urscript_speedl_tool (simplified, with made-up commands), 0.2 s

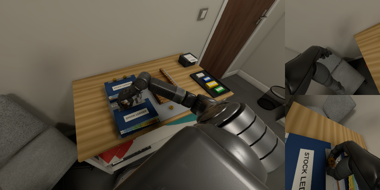R -97 580 398, 2 100 0, -100 2 3, 27, tips 15 26 124, 24 69 126, 7 68 125, -10 43 59, -22 42 54. L -465 222 235, 0 100 0, 62 0 -79, 96, tips 15 12 123, 21 -106 124, 4 -106 125, -13 -107 122, -28 -104 102. Base. Head -38 50. Camera 663, 0 77 64, 100 0 0

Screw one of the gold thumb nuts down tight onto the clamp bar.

right: speedl(in_tool([-0.004, 0.003, -0.001, 0.00, -0.01, -2.06]), a=5)
right: rq_move(183)
right: set_thumb([0.000, 0.000, 0.000])
right: set_index([0.000, 0.000, 0.000])
right: set_middle([0.000, 0.000, 0.000])
right: set_ring([0.000, -0.006, 0.004])
right: set_little([0.000, 0.000, 0.000])
left: speedl(in_tool([0.000, 0.000, 0.000, 0.00, 0.00, 0.00]), a=5)
left: rq_move(0)
left: set_thumb([0.000, 0.000, 0.000])
left: set_index([0.000, 0.000, 0.000])
left: set_middle([0.000, 0.000, 0.000])
left: set_ring([0.000, 0.000, 0.000])
left: set_little([0.000, 0.000, 0.000])
set_base([0.000, 0.000, 0.00])
set_head([0.00, 0.00])
